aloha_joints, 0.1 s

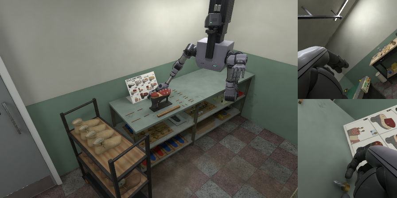R joints -32 35 60 -56 -20 121, 184 -630 1, 1 -19 -98, 67 -73 15, 15, tips 15 25 108, 23 68 110, 5 43 74, -11 40 66, -27 38 59. L joints 44 12 138 1 -105 0, 513 339 673, 63 20 -75, -77 -1 -64, 96, tips 15 12 123, 26 -105 124, 5 -106 125, -16 -106 122, -40 -102 103. Torso joints 658. Base. Camera 1676 587 1232, -65 -54 -54, -63 78 -3
[0.766, 0.216, 2.409, 0.010, -1.834, 0.005, 1.00, 0.015, 0.012, 0.123, 0.026, -0.105, 0.124, 0.005, -0.106, 0.125, -0.016, -0.106, 0.122, -0.040, -0.102, 0.103, -0.562, 0.607, 1.042, -0.976, -0.341, 2.118, 0.16, 0.015, 0.025, 0.108, 0.023, 0.068, 0.110, 0.005, 0.043, 0.074, -0.011, 0.040, 0.066, -0.027, 0.038, 0.059, 0.658, 0.000, 0.000, 0.000]

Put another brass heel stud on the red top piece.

[0.766, 0.216, 2.409, 0.010, -1.834, 0.006, 1.00, 0.015, 0.012, 0.123, 0.026, -0.105, 0.124, 0.005, -0.106, 0.125, -0.016, -0.106, 0.122, -0.040, -0.102, 0.103, -0.562, 0.607, 1.042, -0.978, -0.342, 2.120, 0.13, 0.015, 0.028, 0.108, 0.023, 0.064, 0.109, 0.005, 0.043, 0.074, -0.012, 0.040, 0.065, -0.027, 0.038, 0.059, 0.658, 0.000, 0.000, 0.000]
